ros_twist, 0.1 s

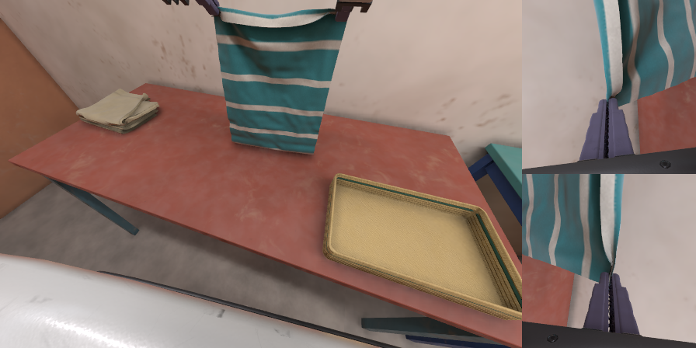R 657 -50 1231, 82 -4 -57, 57 -3 82, 3. L 673 244 1230, 82 -5 -57, -57 3 -82, 2. Base. Head 12 50. Camera 145 16 1290, 63 13 -77, 21 -98 0

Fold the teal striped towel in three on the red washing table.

right_twist: {linear: {x: -0.082, y: 0.004, z: -0.080}, angular: {x: 0.01, y: 0.19, z: 0.08}}
right_gripper: {position: 0.000}
left_twist: {linear: {x: -0.090, y: -0.001, z: -0.085}, angular: {x: 0.01, y: 0.19, z: 0.00}}
left_gripper: {position: 0.000}
cmd_vel: {linear: {x: 0.000, y: 0.000}, angular: {z: 0.00}}
head: {pan: 0.00, tilt: 0.00}
